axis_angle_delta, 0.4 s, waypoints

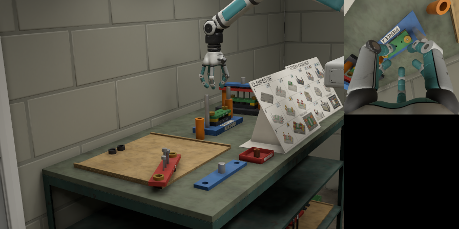R 732 -78 210, 0 -1 -100, 100 0 0, 53, tips 0 -34 147, 32 -11 146, 20 28 147, -20 28 147, -33 -10 147. Base. Camera -247 1588 544, 58 -78 -23, -81 -58 -4

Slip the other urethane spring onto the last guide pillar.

position: -1.1 13.6 -2.6; rotation: 0.98 0.18 0.09 0.3; gripper: 5.3; thumb: 0.0 -0.1 -0.1; index: 0.0 0.0 0.0; middle: 0.0 0.1 -0.1; ring: 0.0 0.0 0.0; little: 0.0 0.0 0.0
base: 0.0 0.0 0.0
